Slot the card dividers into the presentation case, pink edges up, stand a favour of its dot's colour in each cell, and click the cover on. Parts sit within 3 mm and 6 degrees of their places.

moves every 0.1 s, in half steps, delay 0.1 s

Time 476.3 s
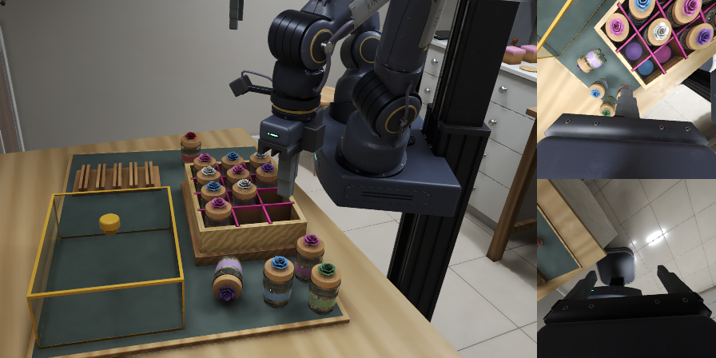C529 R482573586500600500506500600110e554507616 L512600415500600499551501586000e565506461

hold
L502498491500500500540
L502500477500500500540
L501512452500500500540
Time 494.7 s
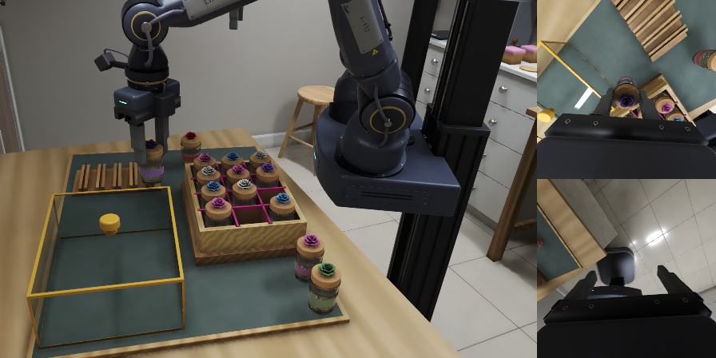C529 R482573586500600500506500600110e555507616 L456602446500600500551500586044e524515467

L600454456
L603472456
L606480453
L604488455
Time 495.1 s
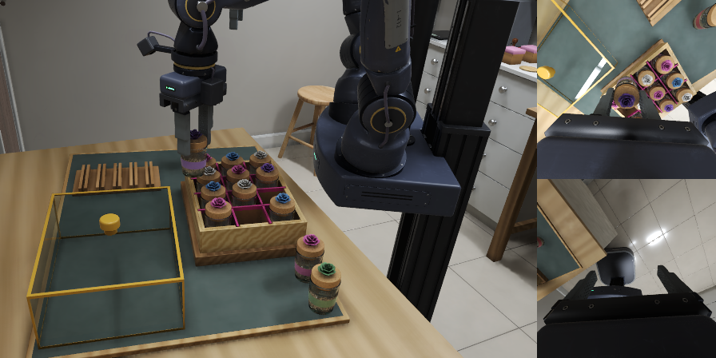C529 R482573586500600500506500600110e555507616 L477593436500600500551500586044e544508463

L603494456
L588502464
L567512472
L539530484
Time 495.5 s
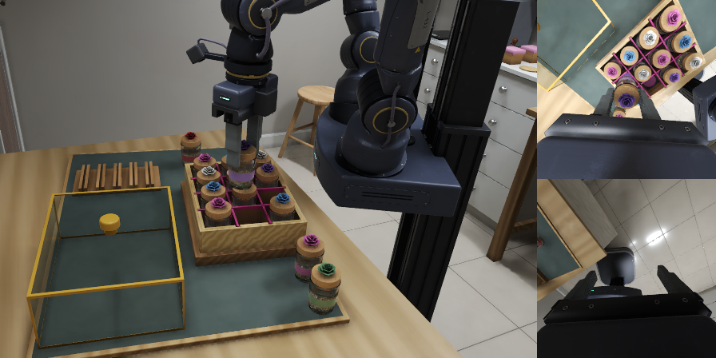C529 R483573586500600500506500600110e555507616 L497593427500600500551500586044e561506461

L515544495
L503542500
L501534501
L503520500
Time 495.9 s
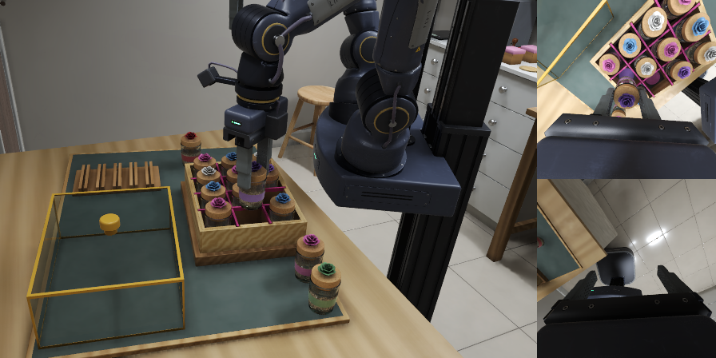C529 R482573586500600500506500600110e555507616 L500602426500600500551500586044e560506461

L501508501
L501500501
hold
hold
L501510501
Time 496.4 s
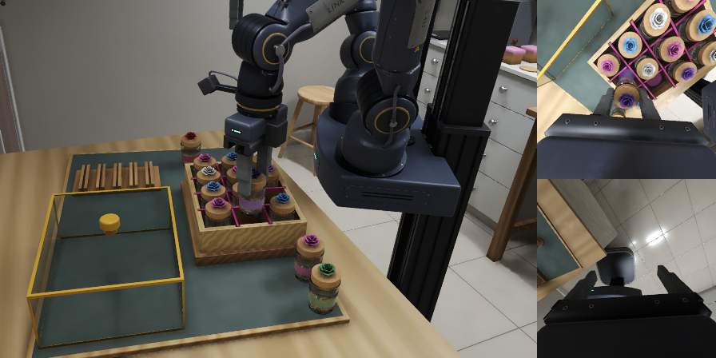C529 R482573586500600500506500600110e555507616 L500604426500600500551500586044e559506461

L501524501
L501544501
L501554501
L503546500
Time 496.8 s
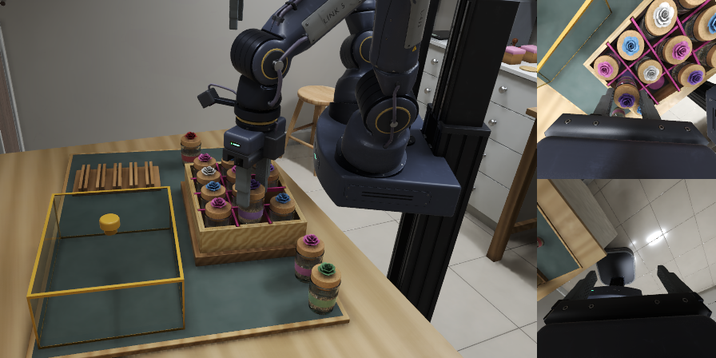C529 R482573586500600500506500600110e555507616 L500611426500600500551500586044e555507460

L503530500500500500516
hold
L501502501
hold
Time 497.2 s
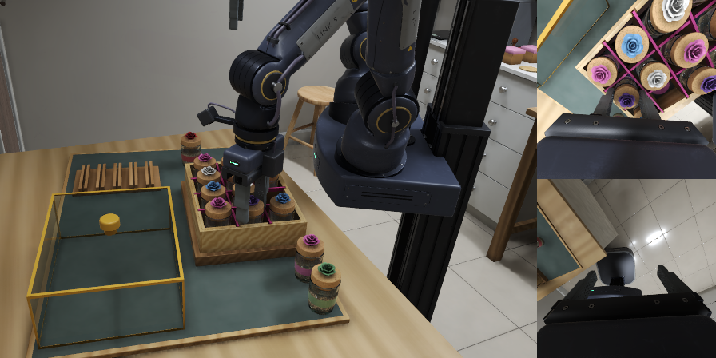C529 R482573586500600500506500600110e555507616 L500617426500600500551500586046e550508460

hold
hold
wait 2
L503484500
L503466500
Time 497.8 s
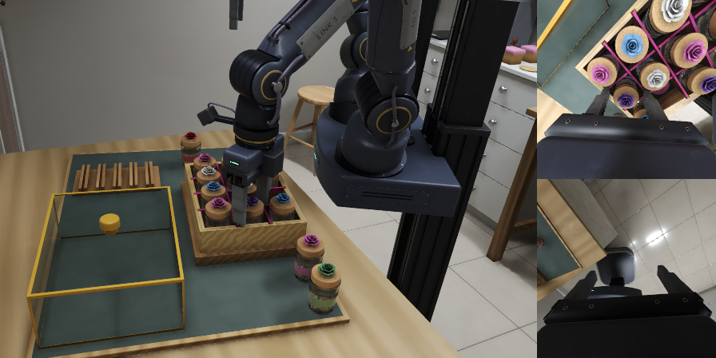C529 R482573586500600500506500600110e555507616 L500616426500600500551500586060e550508460

L503448500
L507442498
L526458483
L547480467
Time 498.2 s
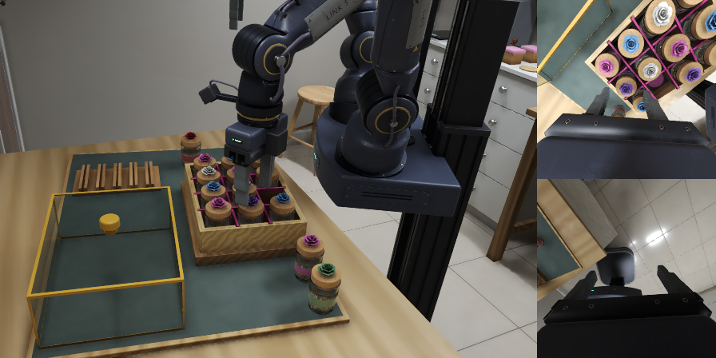C529 R482573586500600500506500600110e555507616 L501606425500600500551500586060e557507460

L570496450
L581504441
L578504444
L566506452
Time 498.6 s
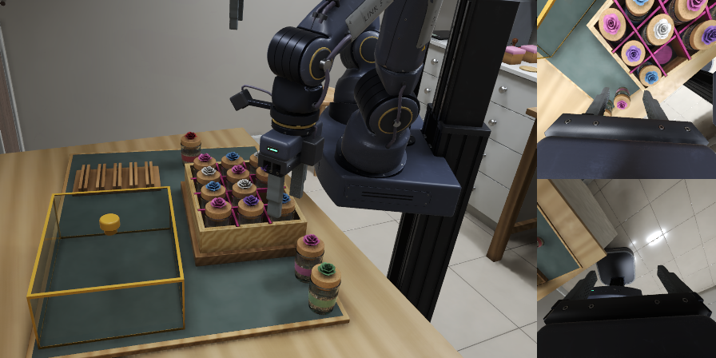C529 R482573586500600500506500600110e555507616 L515606414500600500551500586060e563506461

L548510465
L529516480
L517520491
L507522498
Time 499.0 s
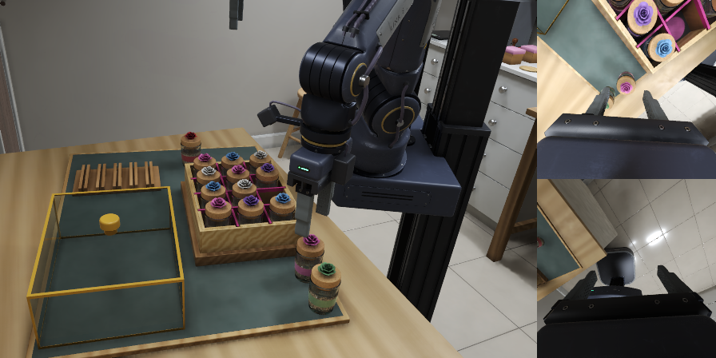C529 R482573586500600500506500600110e555507616 L524608408500600500551500586060e562506460

L501516501
hold
L501502501
hold
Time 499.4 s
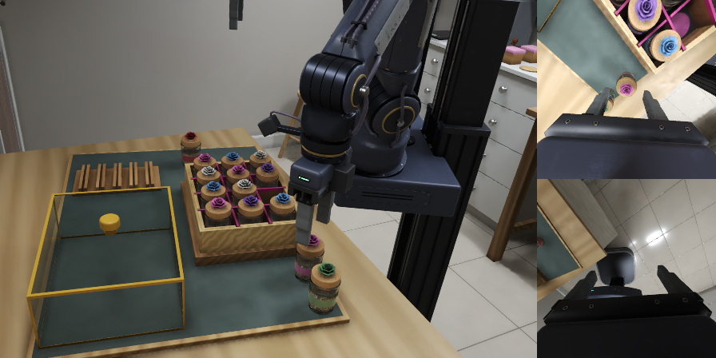C529 R482573586500600500506500600110e555507616 L524611407500600500551500586060e559507460

hold
hold
L503512503
L503528503
L504540501
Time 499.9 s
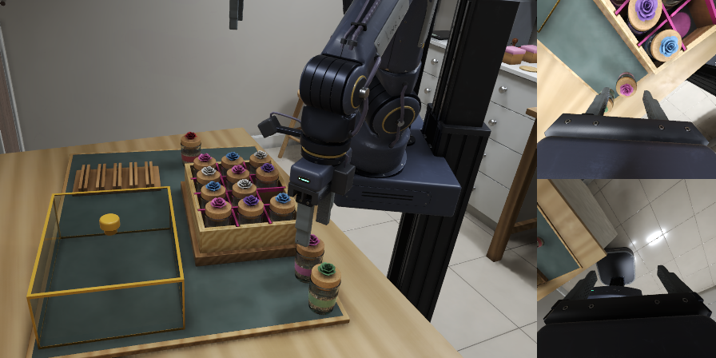C529 R482573586500600500506500600110e555507616 L524613408500600500551500586060e559507459

L503540500499500501481
L503530500
L503516503
hold
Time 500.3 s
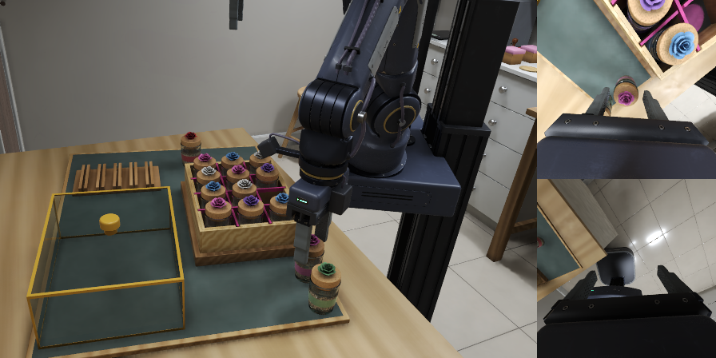C529 R482573586500600500506500600110e555507616 L524621407500600500551500586059e553508457

hold
L501500501
L501500501500500500490
L501500501500500500490
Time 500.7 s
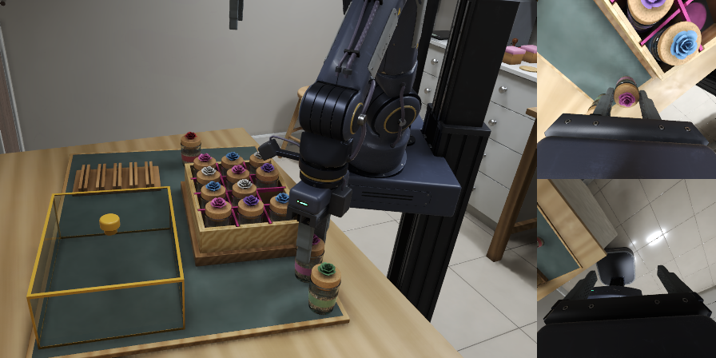C529 R482573586500600500506500600110e555507616 L524621408500600500551501586045e552509457

L501498501500500500490
L501484501
L502464504
L499432510
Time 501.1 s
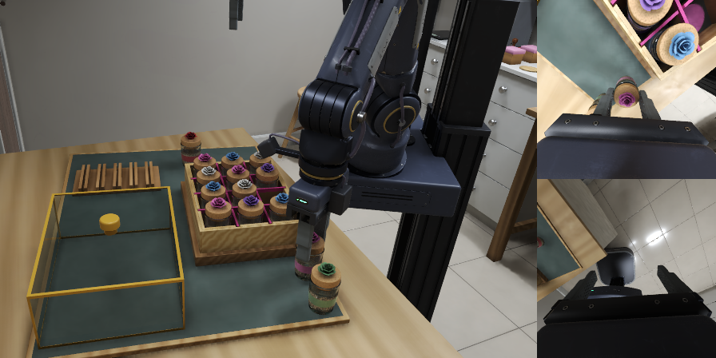C529 R482573586500600500506500600110e555507616 L524619408500600500551500586044e553508458

L494410521
L487402537
L480408552
L473424570
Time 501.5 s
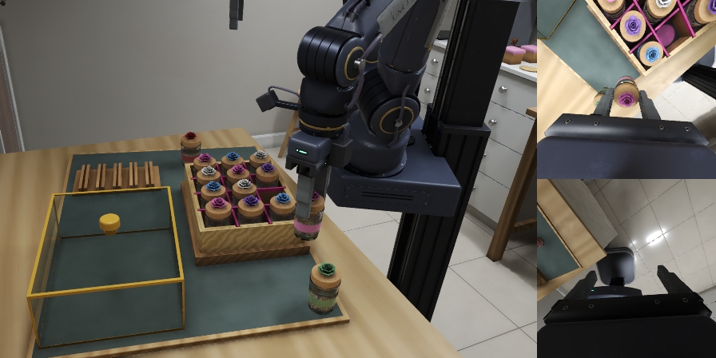C529 R482573586500600500506500600110e555507616 L522601413500600499551501586044e569506462

L467442586e559510500
L463462594
L460476597
L468500585
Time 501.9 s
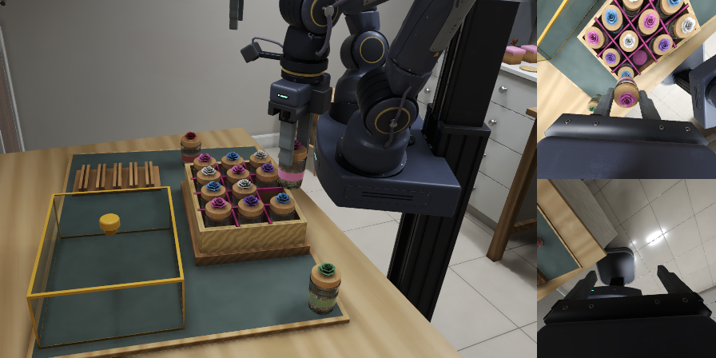C529 R482573586500600500506500600110e554507616 L515591431500600499551501586044e582507463

L476520568
L486544539
L495556514
L501550501
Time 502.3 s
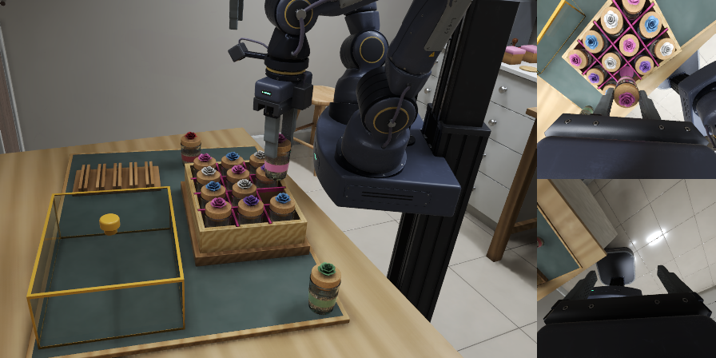C529 R482573586500600500506500600110e555507616 L510597443500600499551501586044e580507462

L503532500
L503518500
L501508501
hold
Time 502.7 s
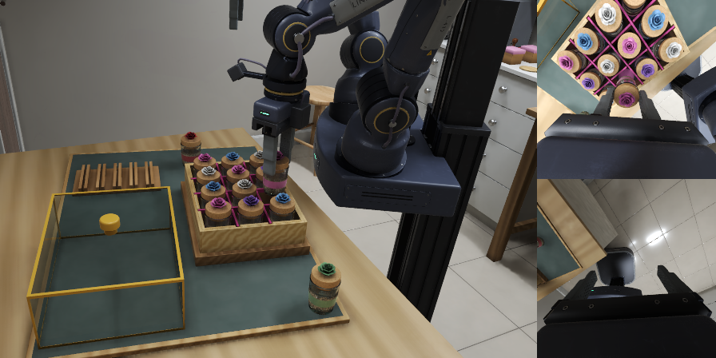C529 R482573586500600500506500600110e555507616 L510603443500600500551500586044e576507462

hold
hold
L501510499
L503526497
L503546497503500500500
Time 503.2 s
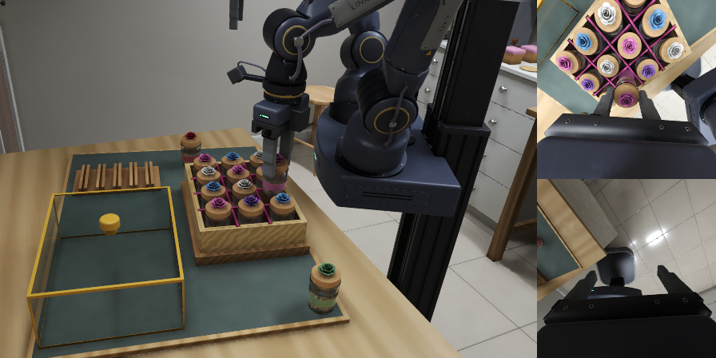C529 R482573586500600500506500600110e555507616 L510605443500600500551501586044e575506462

L503554500
L501546501
L501530501499500501516
L503514500
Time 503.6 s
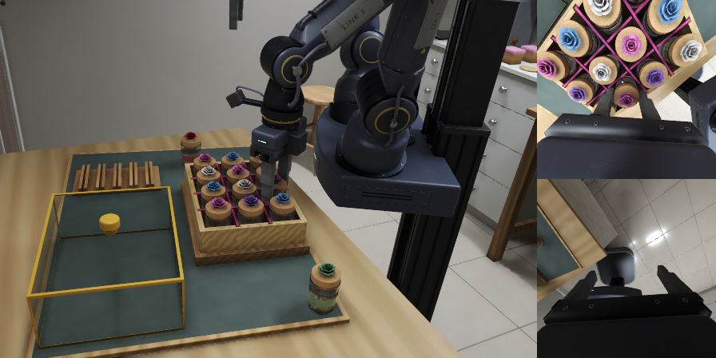C529 R482573586500600500506500600110e555507616 L510615442500600501551499586044e567506461

hold
hold
hold
hold
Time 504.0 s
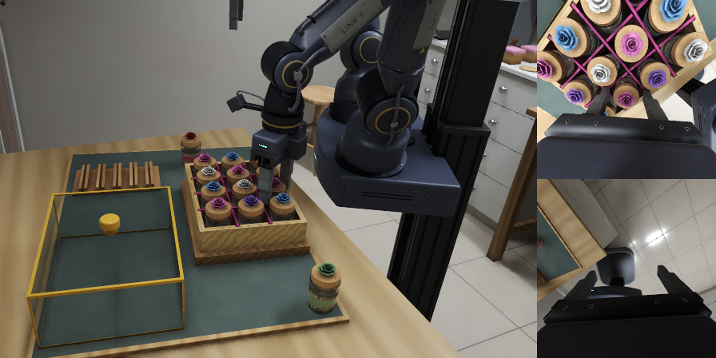C529 R482573586500600500506500600110e555507616 L510617442500600500551500586060e566506461

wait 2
L501484501500500500486
L501466501
L500446500
L496436496500498500500
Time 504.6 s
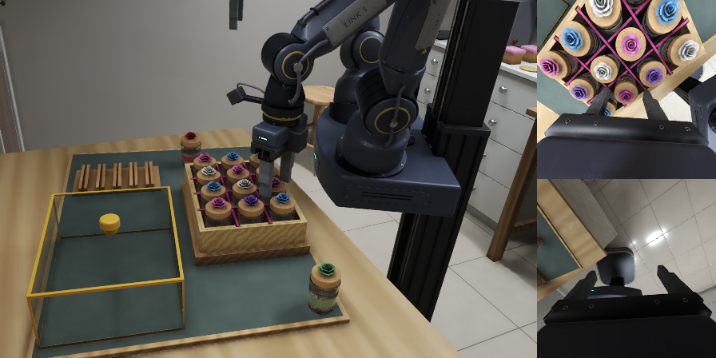C529 R482573586500600500506500600110e555507616 L510612442500600500551500586060e569506461

L475440483500490500500
L452456467500480500500
L430470449501474499500
L421482441500470500500
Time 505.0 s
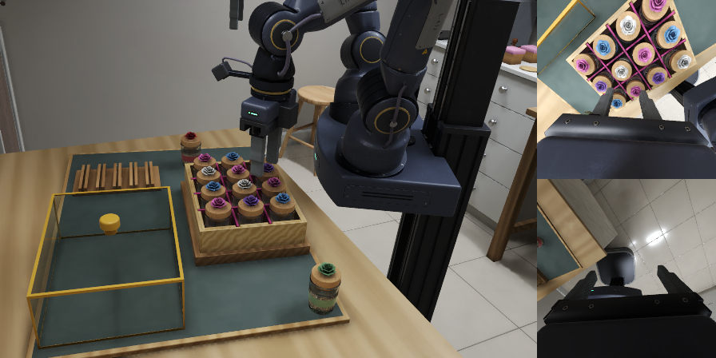C529 R482573586500600500506500600110e555507616 L503601438500600500543500590046e570506461

L414490437500468500500
L415494438499468501500
L417494437499468501500
L418492438499468501500
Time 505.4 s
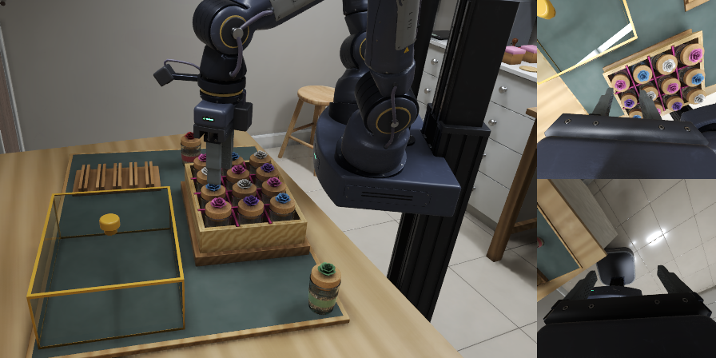C529 R482573586500600500506500600110e555507616 L484599424500600501521499598046e549508460

L417492440500468500500
L414494437500466500500
L414494437499468501500
L415492438499468501500
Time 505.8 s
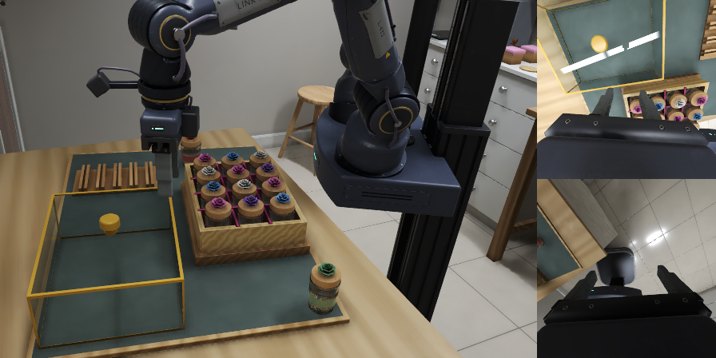C529 R482573586500600500506500600110e555507616 L466598411501600501497499600046e529517456

L425494445499472501500
L439498454499476501500
L459506471497484503500
L478516485499492501500
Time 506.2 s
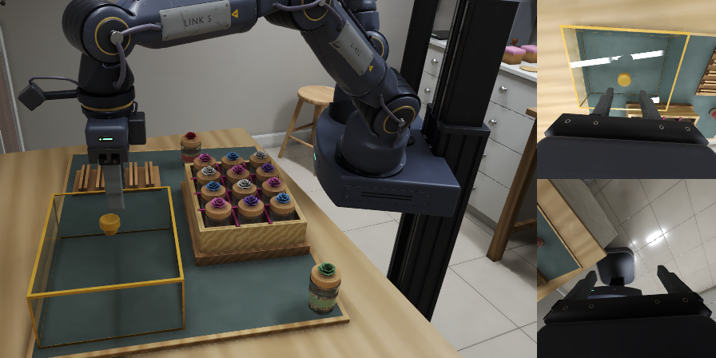C529 R482573586500600500506500600110e555507616 L451598400501600501477499597046e512533450

L493520496
L500520497
L503514500499500501500
L501508501
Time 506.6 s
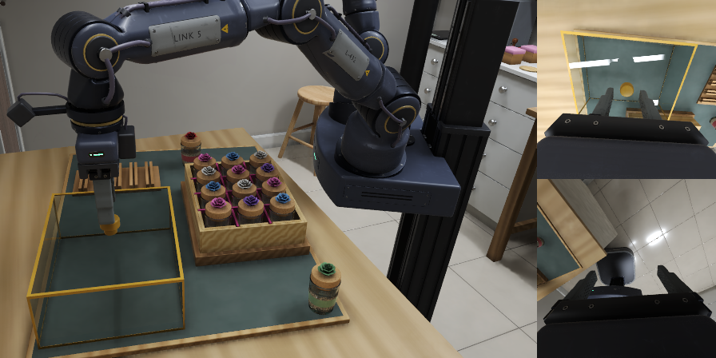C529 R482573586500600500506500600110e555507616 L449602399500600501476500597046e509537449

hold
hold
hold
L504508504
L505520507
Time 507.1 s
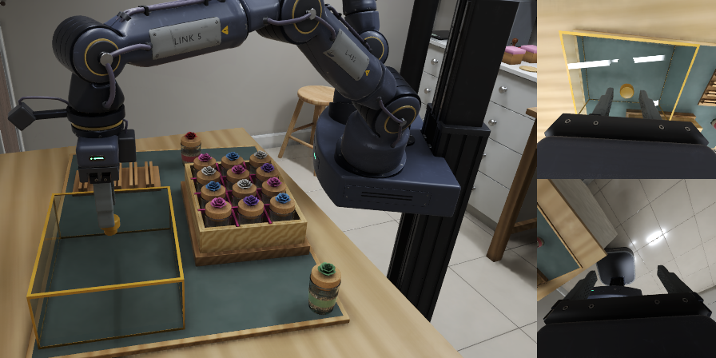C529 R482573586500600500506500600110e555507616 L449603399500600500476500597046e509537449

L505528507
L503528503500500500480
L501520501
L501512501
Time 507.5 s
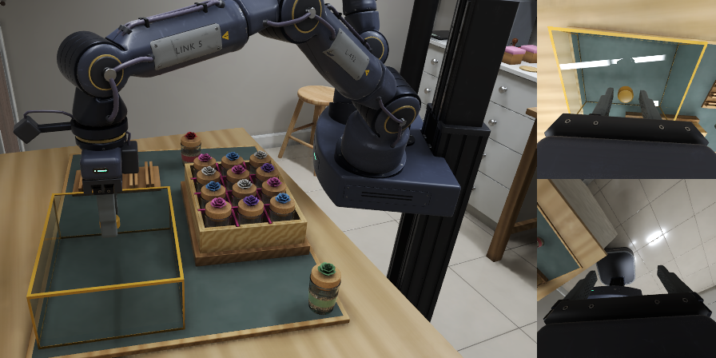C529 R482573586500600500506500600110e555507616 L449609400500600500476500597046e509537449

hold
hold
L503498500500500500466
hold
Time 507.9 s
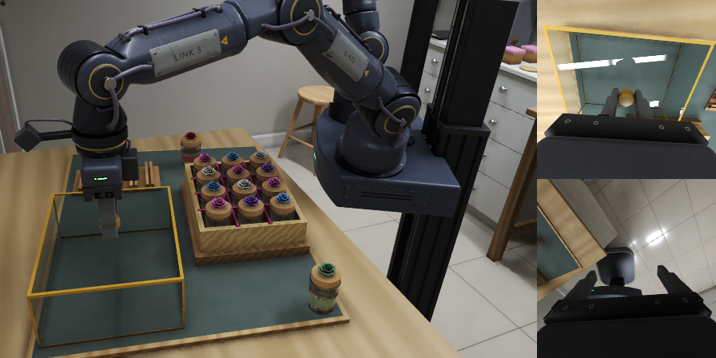C529 R482573586500600500506500600110e555507616 L449611400500600500476500597028e509538449

L503494503
L503480503
L503456503
L509424508
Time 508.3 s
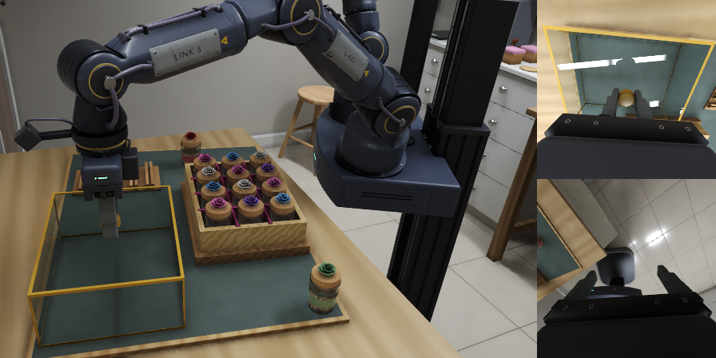C529 R482573586500600500506500600110e555507616 L449610400500600500476500597027e509538449

L518400519
L535396535
L550406552
L565426565
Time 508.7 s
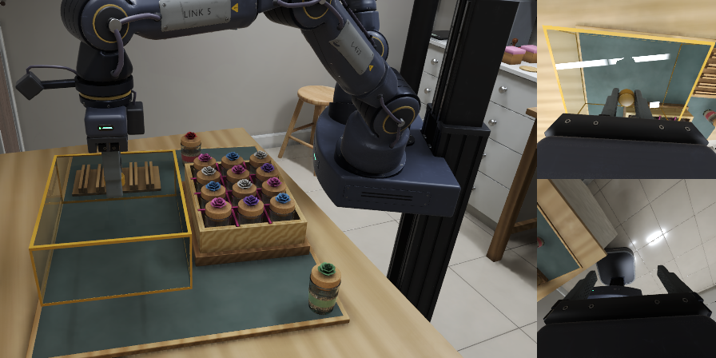C529 R482573586500600500506500600110e555507616 L453592403500600500476500597027e514530452

L573442575
L578460580500500500500
L581472583
L583482587
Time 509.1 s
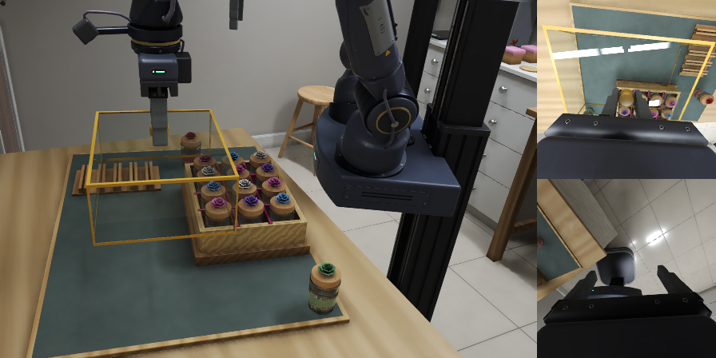C529 R482573586500600500506500600110e555507616 L467580418500600500475500597027e533513460

L581488583
L581494583
L580502582
L568512571
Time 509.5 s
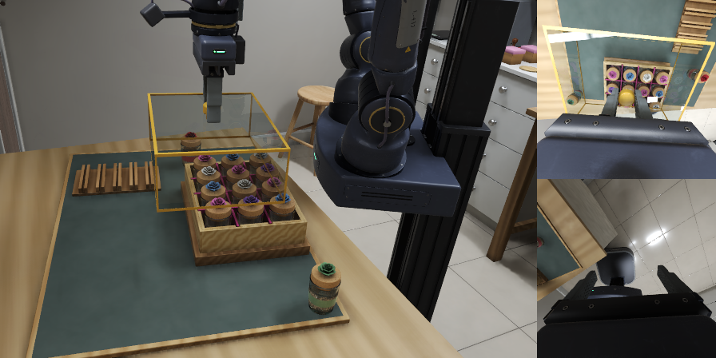C529 R482573586500600500506500600110e555507616 L484577435500600500475500597027e557506462

L547524552
L525544529
L512560511
L504552501
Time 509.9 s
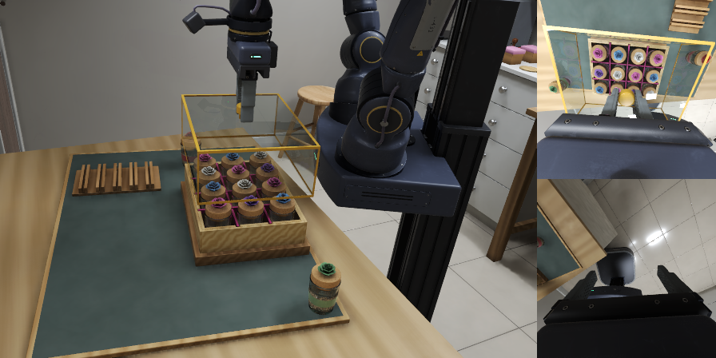C529 R482573586500600500506500600110e554507616 L495583446500600500476500597027e570507460

L501534501
L501516501
L503506500
hold
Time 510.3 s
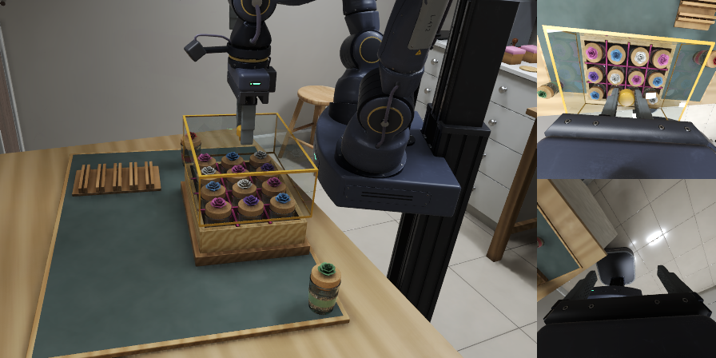C529 R482573586500600500506500600110e555507616 L495592446500600500476500597027e567506460

hold
hold
L500506500
L500518500
L500526500
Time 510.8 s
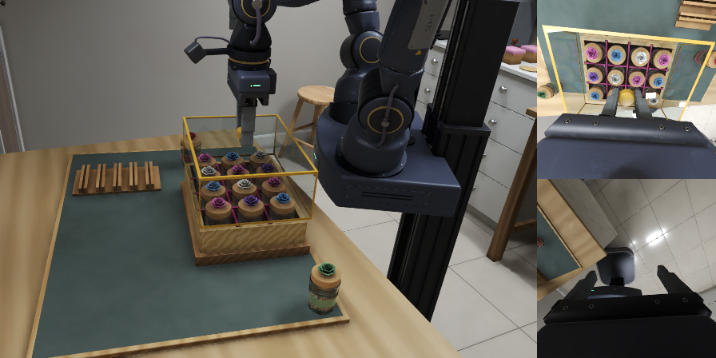C529 R482573586500600500506500600110e555507616 L495593446500600500476500597027e567506460

L501532499
L503536500
L503538500
L501532501
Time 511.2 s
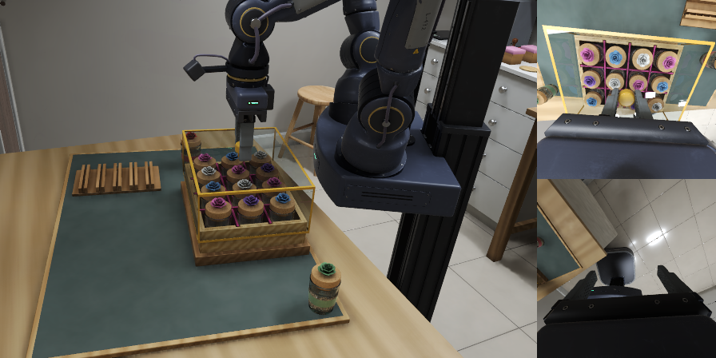C529 R482573586500600500506500600110e555507616 L495601446500600500476500597027e563506461

L501532501
L501530501
L503534500
L504534501
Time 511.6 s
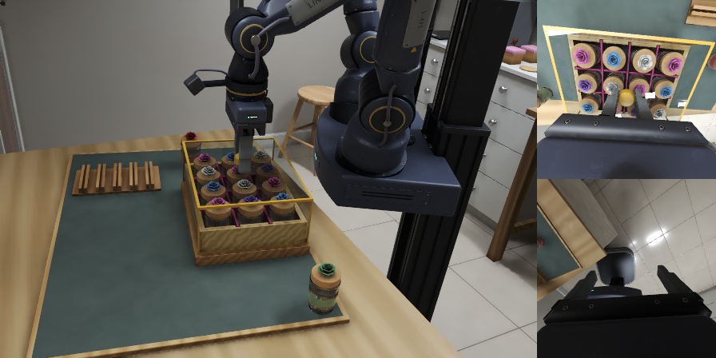C529 R483573587500600500506500600110e555507616 L494606446499600500476500597028e559506461

hold
hold
hold
L504514501
L504498501
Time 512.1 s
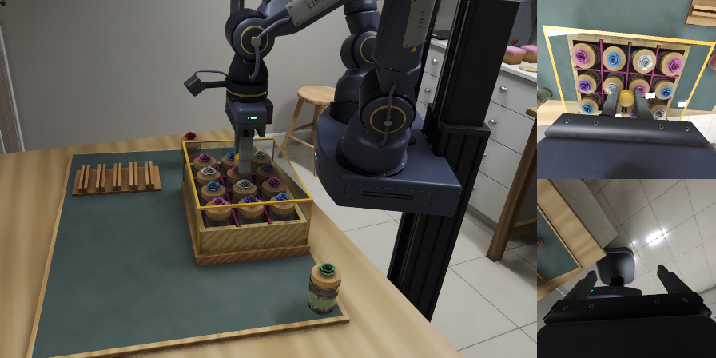C529 R483573587500600500506500600110e554507616 L494606446499600500476500597027e559506461

L504494501
hold
hold
hold
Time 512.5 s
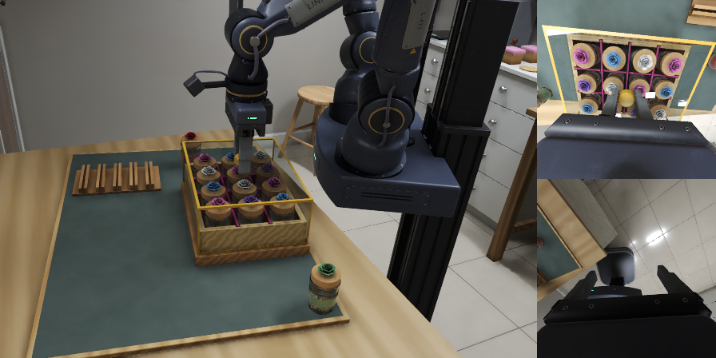C529 R482573586500600500506500600110e555507616 L494606446500600500476500597027e560506461

L503494500500500500525
hold
hold
hold
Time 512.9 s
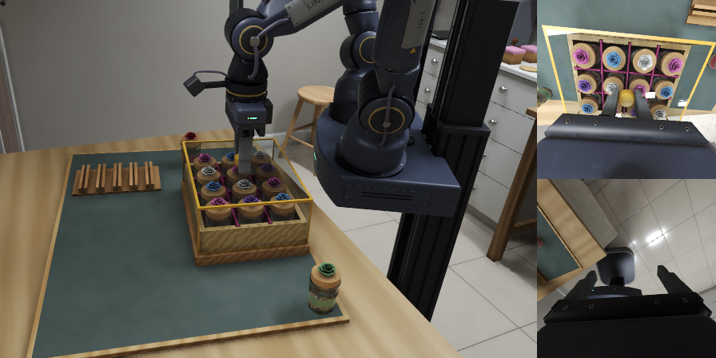C529 R482573586500600500506500600110e555507616 L494606446500600500475500597034e560506461

hold
hold
L501496501
L501482501
L501462501
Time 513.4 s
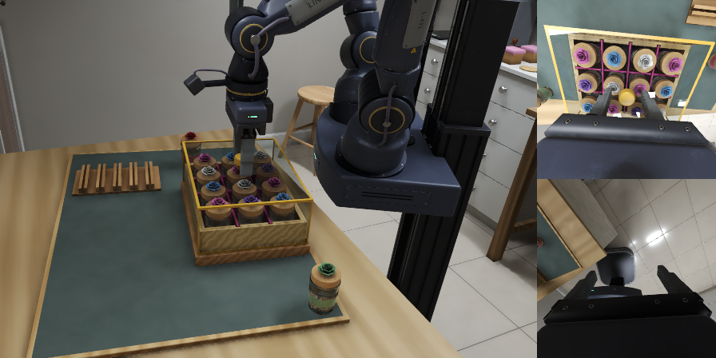C529 R482573586500600500506500600110e555507616 L495605446500600500475500597052e560506461

L501436501
L504418501
L503410500
L501416501
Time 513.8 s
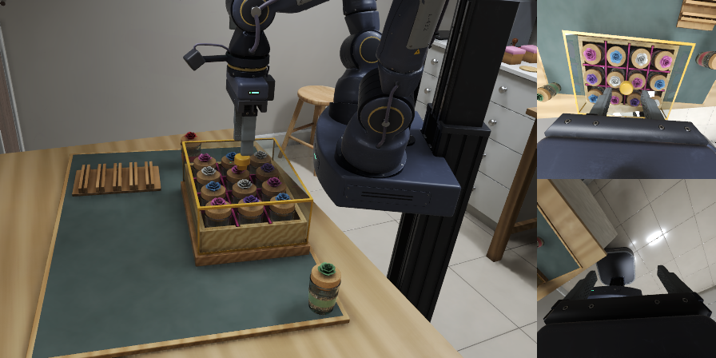C529 R482573586500600500506500600110e555507616 L495593446500600500475500597052e567506460

L501434501
L503458500
L501480501
L501492501
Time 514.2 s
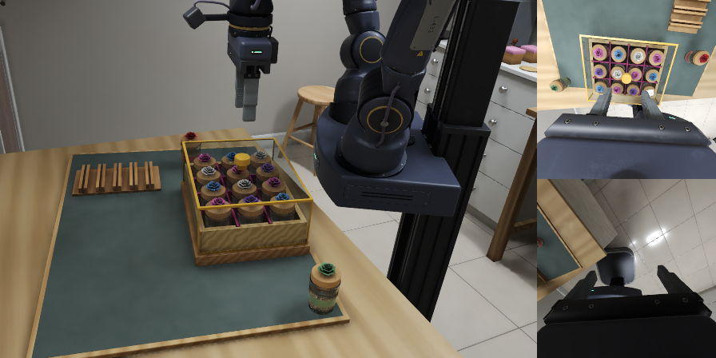C529 R482573586500600500506500600110e555507616 L495579446500600500475500597052e571507460

hold
hold
hold
hold
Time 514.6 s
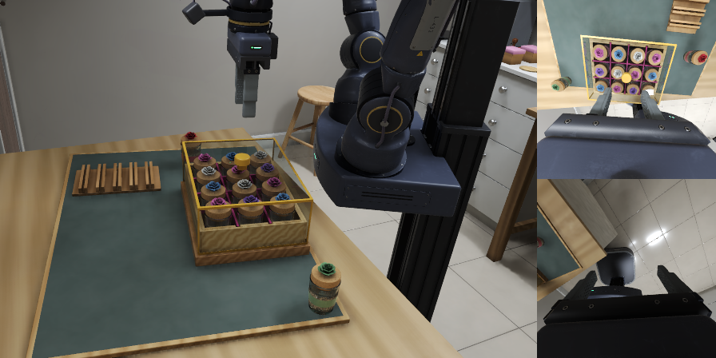C529 R482573586500600500506500600110e555507616 L494578446500600500476500597052e571507460

hold
L503500500
hold
hold
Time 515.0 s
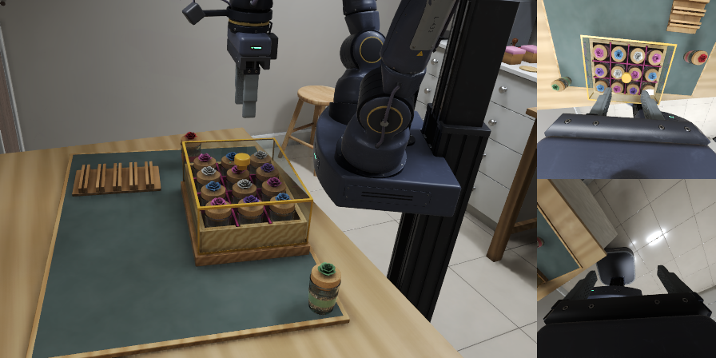C529 R482573586500600500506500600110e555507616 L494578446500600500476500597052e571507460

hold
hold
hold
hold
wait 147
done
